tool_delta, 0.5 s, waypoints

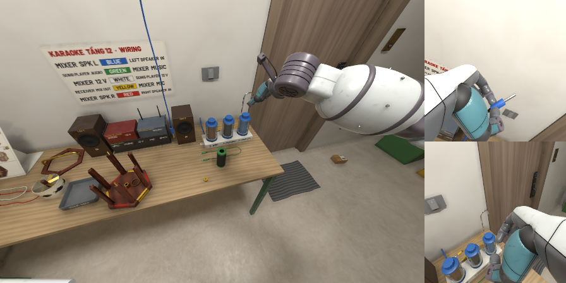R 178 310 554, -44 82 36, 64 0 77, 15, tips 24 34 133, 26 82 135, 8 55 93. L -168 -77 559, 62 59 52, 65 -1 -76, 0, tips 27 -43 132, 27 -71 135, 9 -56 79. Base. Head 0 45. Camera 743, 0 71 71, 100 0 0

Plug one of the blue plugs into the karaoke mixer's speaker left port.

R500500499500500500501i500500500m500500500 L501502499500500500500t501486494i503514492m500500500 B500500500 E500500
